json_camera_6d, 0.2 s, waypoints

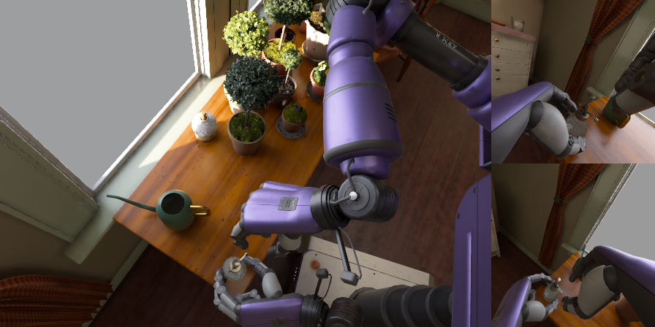R 36 212 828, -13 58 80, -95 -31 7, 24, tips 26 46 217, 32 121 220, 2 71 124, -19 70 116, -37 68 105. L -32 325 976, -48 -39 79, 84 -48 27, 63, tips 26 -35 218, 42 -123 219, 11 -124 219, -17 -75 98, -39 -73 89. Camera 1062, 5 -42 -90
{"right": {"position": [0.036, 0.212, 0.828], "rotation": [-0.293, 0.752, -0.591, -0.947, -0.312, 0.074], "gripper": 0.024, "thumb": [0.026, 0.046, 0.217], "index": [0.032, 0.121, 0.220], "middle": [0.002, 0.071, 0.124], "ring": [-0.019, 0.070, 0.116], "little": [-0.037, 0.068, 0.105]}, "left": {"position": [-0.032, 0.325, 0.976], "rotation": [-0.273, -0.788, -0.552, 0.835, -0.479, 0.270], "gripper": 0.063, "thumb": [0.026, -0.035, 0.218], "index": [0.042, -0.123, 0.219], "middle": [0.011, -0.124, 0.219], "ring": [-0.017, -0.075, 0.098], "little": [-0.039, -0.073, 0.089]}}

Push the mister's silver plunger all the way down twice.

{"right": {"position": [0.061, 0.129, 0.822], "rotation": [-0.460, 0.686, -0.564, -0.875, -0.457, 0.157], "gripper": 0.024, "thumb": [0.026, 0.046, 0.217], "index": [0.036, 0.118, 0.219], "middle": [0.002, 0.074, 0.127], "ring": [-0.018, 0.070, 0.116], "little": [-0.036, 0.068, 0.105]}, "left": {"position": [-0.033, 0.325, 0.976], "rotation": [-0.273, -0.789, -0.551, 0.833, -0.481, 0.275], "gripper": 0.048, "thumb": [0.028, -0.068, 0.211], "index": [0.040, -0.109, 0.216], "middle": [0.011, -0.109, 0.215], "ring": [-0.018, -0.075, 0.098], "little": [-0.038, -0.073, 0.089]}}
